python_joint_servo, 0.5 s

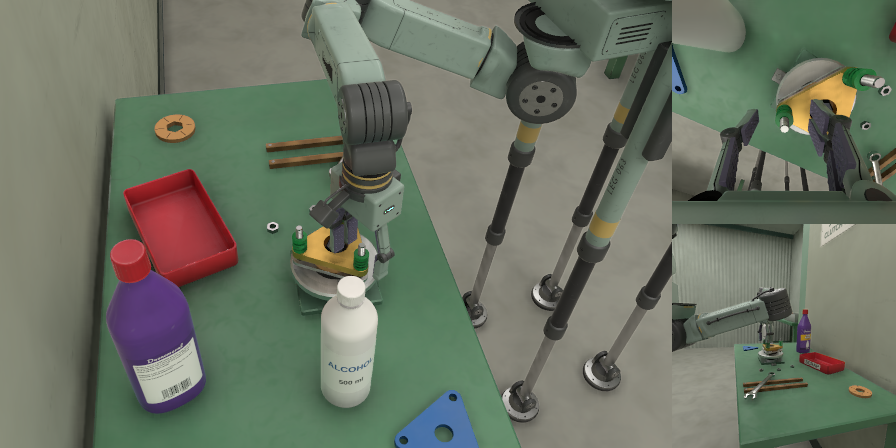R joints 30 107 -76 110 -69 97 61, 613 209 114, 0 0 -100, 39 -92 0, 64. Torso joints 512. Base. Camera 847 765 816, -22 -64 -73, -95 31 2
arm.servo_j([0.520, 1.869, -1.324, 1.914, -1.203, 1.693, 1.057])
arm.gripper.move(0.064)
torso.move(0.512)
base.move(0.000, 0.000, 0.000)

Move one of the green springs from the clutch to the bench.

arm.servo_j([0.521, 1.867, -1.326, 1.916, -1.206, 1.690, 1.057])
arm.gripper.move(0.033)
